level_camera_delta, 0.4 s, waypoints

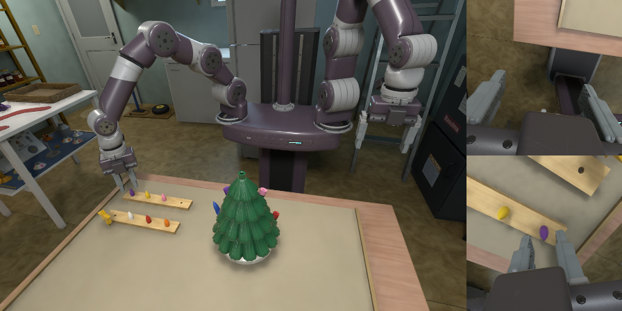R -376 486 585, -1 100 0, -91 -1 -41, 30. L 358 349 526, -1 100 0, -95 -1 30, 94. Base. Camera 1404, -4 56 83, 100 7 0

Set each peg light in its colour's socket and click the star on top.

R500528499500500499500 L500500500500500500500 B500500500
